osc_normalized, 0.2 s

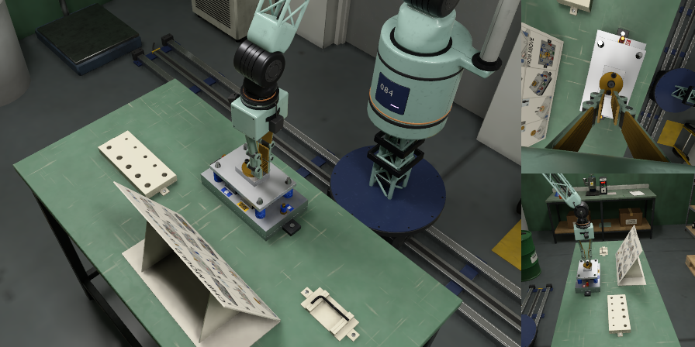R 759 32 152, 1 0 -100, -99 -12 -1, 18. Base. Camera 1390 741 1198, -44 -50 -75, -74 67 -1

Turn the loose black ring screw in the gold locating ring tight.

[-0.023, -0.004, 0.002, -0.010, 0.007, 0.481, 0.80, 0.000, 0.000, 0.000]
